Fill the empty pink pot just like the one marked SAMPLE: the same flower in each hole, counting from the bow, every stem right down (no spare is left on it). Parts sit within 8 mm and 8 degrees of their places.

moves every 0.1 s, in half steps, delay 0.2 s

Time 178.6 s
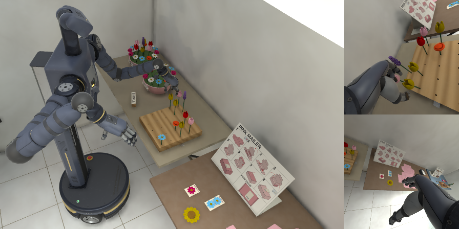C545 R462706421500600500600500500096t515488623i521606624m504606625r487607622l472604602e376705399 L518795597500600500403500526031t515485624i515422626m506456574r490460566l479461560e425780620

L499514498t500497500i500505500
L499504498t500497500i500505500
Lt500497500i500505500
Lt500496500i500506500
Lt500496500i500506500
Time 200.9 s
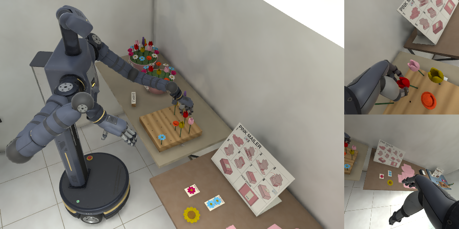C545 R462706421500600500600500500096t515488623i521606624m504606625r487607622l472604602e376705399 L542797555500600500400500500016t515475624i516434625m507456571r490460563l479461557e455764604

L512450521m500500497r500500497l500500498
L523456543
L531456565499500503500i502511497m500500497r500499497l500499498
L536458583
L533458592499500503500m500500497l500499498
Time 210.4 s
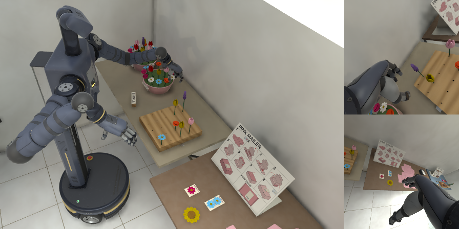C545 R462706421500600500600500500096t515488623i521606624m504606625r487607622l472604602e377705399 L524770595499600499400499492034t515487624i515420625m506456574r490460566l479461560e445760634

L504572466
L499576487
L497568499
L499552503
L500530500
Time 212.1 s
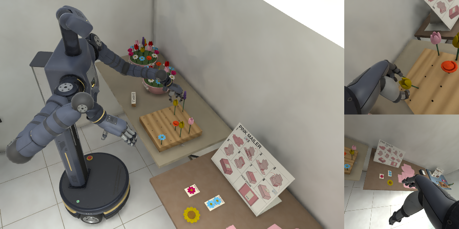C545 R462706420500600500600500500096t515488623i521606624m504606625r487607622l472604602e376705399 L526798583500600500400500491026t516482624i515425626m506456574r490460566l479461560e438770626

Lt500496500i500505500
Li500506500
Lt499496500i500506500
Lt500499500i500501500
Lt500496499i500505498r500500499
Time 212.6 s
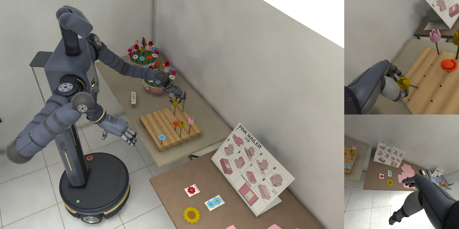C545 R462706420500600500600500500096t515488623i521606624m504606625r487607622l472604602e376705399 L526799582500600500400500491018t516477624i515433626m507456574r490460566l479461560e438770626

Lt501492498i501509497m500500497r500500497l500500498
L500498500t501488498i502512497l501500497
L500482500t501489498m500500497r500500497
L500464500m500500497r500500497l501499497
L500452500m500500497r500500497
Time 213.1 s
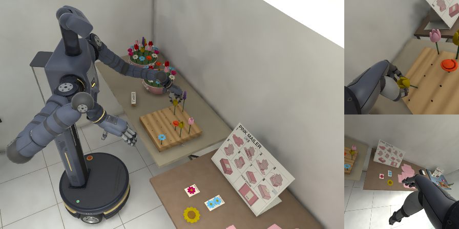C545 R462706421500600500600500500096t515488623i521606624m504606625r487607622l472604602e377705399 L526798583500600500400500491016t515476624i516434625m507456571r490460563l479461557e438770626

L499446503t501489498m500500497r500500497l500500498
L497438508m500500497r500500497l500500498
L496428517
L491420533498500501500i501511497m500500497r500499498l500499498
L487416554496500500500e507466540
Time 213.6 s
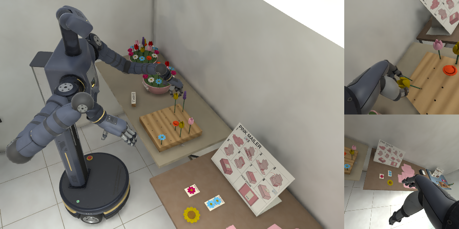C545 R462706420500600500600500500096t515488623i521606624m504606625r487607622l472604602e376705399 L525782584500600500400500491016t515476624i516434625m507456567r490460559l479460553e443766628

L482420569m500500497r499499498l500499498e498464550
L478426577496500501500
L478434581
L477440586498500501500m500499499r500498499
L477446590496500501500
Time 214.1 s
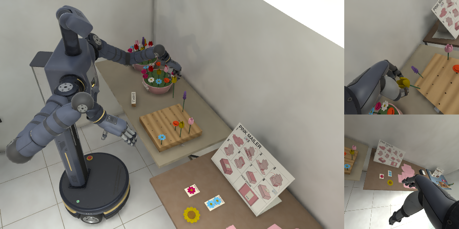C545 R462706421500600500600500500096t515488623i521606624m504606625r487607622l472604602e376705399 L520760603500600497400500491016t515476624i515434625m507456563r490459556l478459551e441757641

L474450594
L473456596497500499500
L473460596497500499500
L473464598496500501500
L474468600496500501500
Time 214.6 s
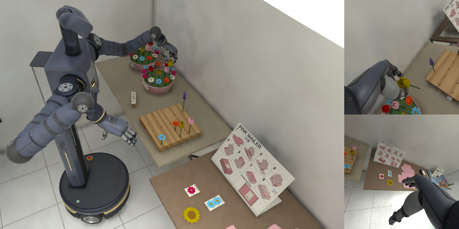C545 R462706421500600500600500500096t515488623i521606624m504606625r487607622l472604602e376705399 L513747629501600494400500491017t515476624i515434625m507455562r490457556l478459551e431749655

L472474601
L470480601498500501500
L471488603
L471494603497500499500
L471504603496500500500
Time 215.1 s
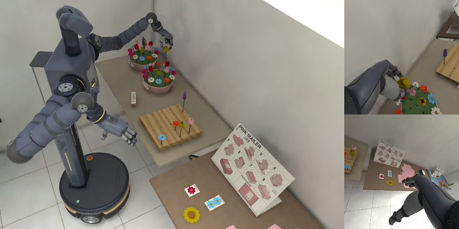C545 R462706421500600500600500500096t515488623i521606624m504606625r487607622l472604602e376705399 L505740657500600491400499492017t515476624i515434625m507455562r490457556l478459551e419742663

L470516601
L471534597498500501500
L474552587
L478574566498498501500
L485588544498498501500
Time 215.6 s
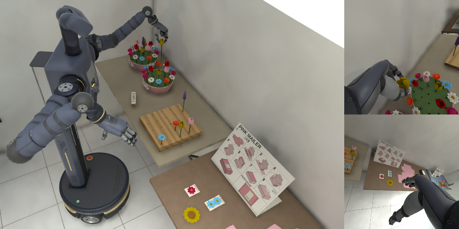C545 R462706421500600500600500500096t515488623i521606624m504606625r487607622l472604602e376705399 L497747684501599487400499492017t515476624i515434625m507455562r490457556l478459551e411743665

L491590521
L495582504
L499562496
L500542494
L500522496
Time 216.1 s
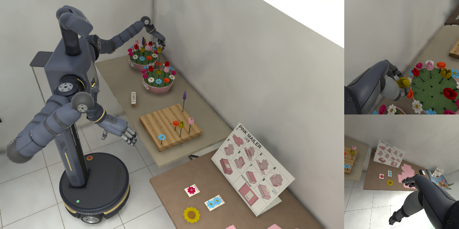C545 R462706421500600500600500500096t515488623i521606624m504606625r487607622l472604602e376705399 L494770690500599486400499491017t515476624i515434625m507455562r490457556l478459551e407752660

hold
hold
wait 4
L501514497498500501500
L500530496
L500532494498500501500
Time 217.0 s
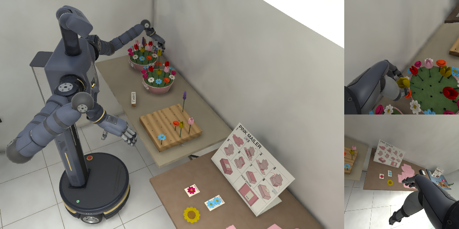C545 R462706421500600500600500500096t515488623i521606624m504606625r487607622l472604602e376705399 L494773690500599486400499491017t515476624i515434625m507455562r490457556l478459551e407754659

L500526496
L499518498
L499512498
L499508498
L501506497
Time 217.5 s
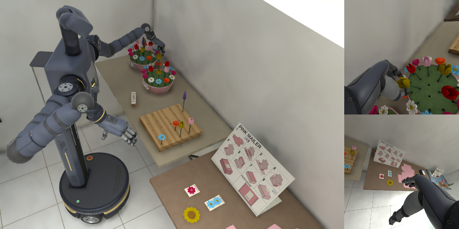C545 R462706421500600500600500500096t515488623i521606624m504606625r487607622l472604602e376705399 L494780688500599485400498491017t515476624i515434625m507455562r490457556l478459551e406757657

L502504499
L500502500
hold
hold
L499514498
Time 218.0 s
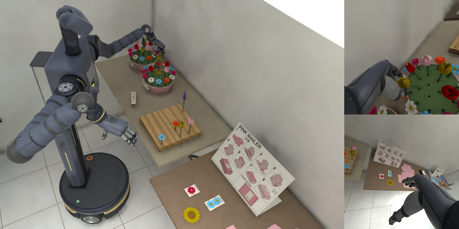C545 R462706421500600500600500500096t515488623i521606624m504606625r487607622l472604602e376705399 L494781688500599485400498491017t515476624i515434625m507455562r490457556l478459551e406757657

L500530496
L500534494
L500528496
L499524496
L499518498
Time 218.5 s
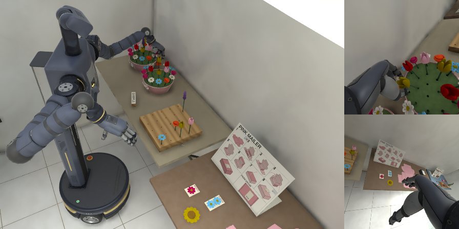C545 R462706421500600500600500500096t515488623i521606624m504606625r487607622l472604602e376705399 L494788687500599485400498491017t515476624i515434625m507455562r490457556l478459551e405760655

L500510500
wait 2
Lt501491498i501508498
Lt500497499i500503499
Lt500501500i500499500
Lt500502500i500498500
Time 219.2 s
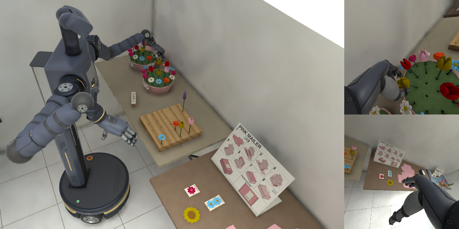C545 R462706421500600500600500500096t515488623i521606624m504606625r487607622l472604602e376705399 L494790687500599485400499491017t516476624i515434625m507455562r490457556l478459551e405761654

Lt500503500i500497500
Lt500504500i500496500
Lt500510500i500488500m500501505r500500503l500500503
Lt500507500m500502507r500501504l500501503
Lm500501508r500502507l501502506
Lm499500506r500501504l500501503
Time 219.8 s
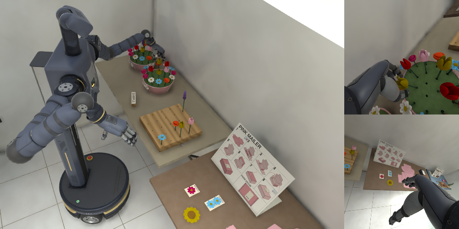C545 R462706421500600500600500500096t515488623i521606624m504606625r487607622l472604602e376705399 L494790687500599485400498491030t515484624i515424625m507456565r490458558l478459553e405761654

Lm499500504r500500503l500500503
Lm500500503r500500502l500500502
Lr500500502
L500496500r500500502
L500492500l501500501
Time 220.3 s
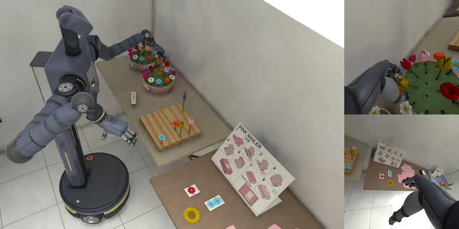C545 R462706421500600500600500500096t515488623i521606624m504606625r487607622l472604602e376705399 L494790687500599485400498491034t515487624i515420625m506456574r490459564l478460558e405761654

L501482502r500501501
L501470502r500501501
L504452494l500501501
L511444479
L522454446e516502496
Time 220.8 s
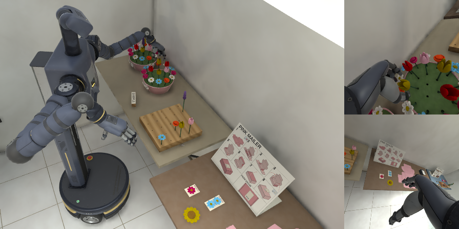C545 R462706421500600500600500500096t515488623i521606624m504606625r487607622l472604602e376705399 L495783687500599485400499491034t515487624i515420625m506456574r490460566l479461559e406758656

L530468418502502499500
L535480403503502501500
L537486402503500501500
L535488403502500499500
L535490403502500499500
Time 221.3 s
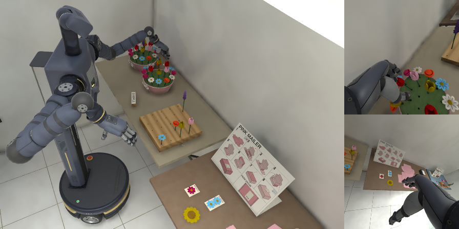C545 R462706420500600500600500500096t515488623i521606624m504606625r487607622l472604602e376705399 L503775665499599487400498492034t515487624i515420625m506456574r490460566l479461560e410761653

L535492403502500499500
L535492403502500499500
L535494403502500499500
L537496402502500499500e551514461
L537496402502500499500e554514456
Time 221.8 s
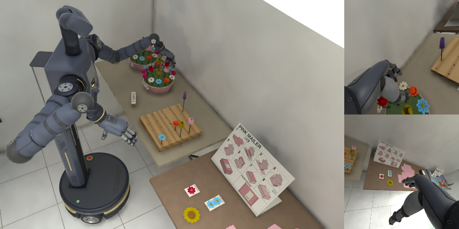C545 R462706421500600500600500500096t515488623i521606624m504606625r487607622l472604602e376705399 L513772638500599490400499491034t515487624i515420625m506456574r490460566l479461560e420764647

L535496401502500499500e554510456
L535498403504500500500e553508454
L535498403
L535500403502500499500
L535502403502500499500
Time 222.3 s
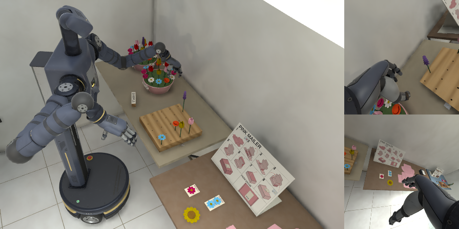C545 R462706421500600500600500500096t515488623i521606624m504606625r487607622l472604602e376705399 L524772611499600493400499491034t515487624i515420625m506456574r490460566l479461560e436766634

L535502403502500499500
L535504403504500499500
L535506401
L535506401502500499500
L535508403502500499500
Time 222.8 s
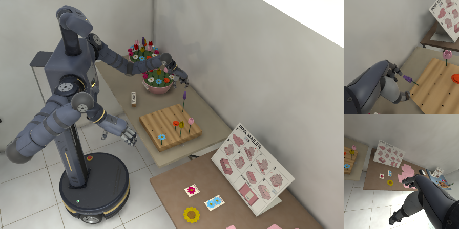C545 R462706421500600500600500500096t515488623i521606624m504606625r487607622l472604602e376705399 L534773583500600496400499491034t515487624i515420625m506456574r490460566l479461560e449766617

L535512403504500499500e539478444
L535516403504502499500e543462462
L534518405e541460461
L533526408502500499500e532472443
L532536415
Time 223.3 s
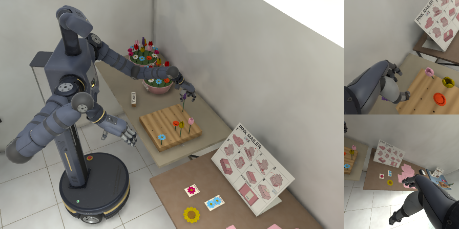C545 R462706420500600500600500500096t515488623i521606624m504606625r487607622l472604602e376704399 L544776556500600499400500492034t515487624i515420625m506456574r490460566l479461560e461758602

L522548436
L514556458
L506552483
L502538499
L499522503
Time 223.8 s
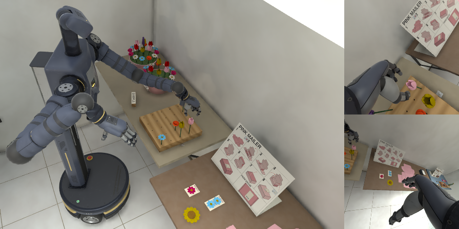C545 R462706420500600500600500500096t515488623i521606624m504606625r487607622l472604602e377705399 L550789541500600500400500492034t515487624i515420625m506456574r490460566l479461560e463756589

hold
hold
hold
hold
hold
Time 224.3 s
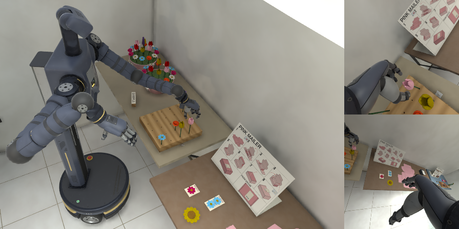C545 R462706420500600500600500500096t515488623i521606624m504606625r487607622l472604602e377705399 L550792541500600499400500492034t515487624i515420625m506456574r490460566l479461560e463757589

hold
L500518500t500496500i500504500
L499534498t500495500i500505500
L499534496t500495500i500505500
L499528498t500496500i500505500
L500516500t500496500i500505500
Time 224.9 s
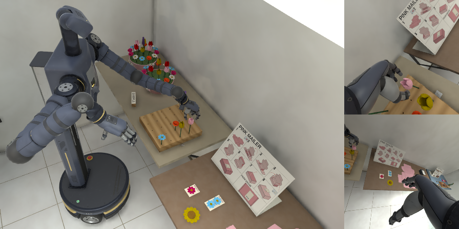C545 R462706420500600500600500500096t515488623i521606624m504606625r487607622l472604602e376705399 L550797541500600499400500492028t515483624i515424625m506456574r490460566l479461560e461759588

Lt500496500i500505500
Lt500496500i500505500
Lt500496500i500505500
Lt500496500i500505500
Lt500496500i500503500
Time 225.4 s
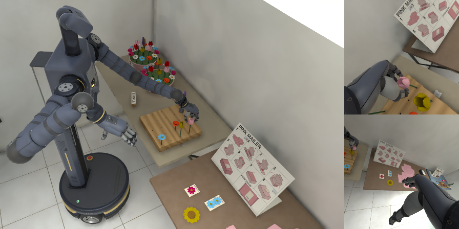C545 R462706420500600500600500500096t515488623i521606624m504606625r487607622l472604602e377705399 L550799541500600499400500492019t516477624i515431625m507456574r490460566l479461560e461759588

Lt500497499i501504499l500500499
Lt500493498i501508497m500500498r500499498l500499498
L501498502t500489497i501512496m500500497r500500497l501500497
L500482500i501511497m500500497r500500497l501499497
L500464500t501489498m500500497r500500497
